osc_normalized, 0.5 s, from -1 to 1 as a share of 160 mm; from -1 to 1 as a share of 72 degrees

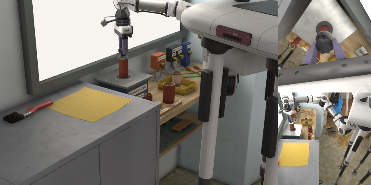R 812 70 253, 0 -1 -100, 98 -21 1, 38. Base. Camera -844 1050 815, 78 -50 -37, -54 -84 0

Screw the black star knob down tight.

[-0.004, -0.005, 0.005, 0.004, -0.003, -0.165, 0.08, 0.000, 0.000, 0.000]
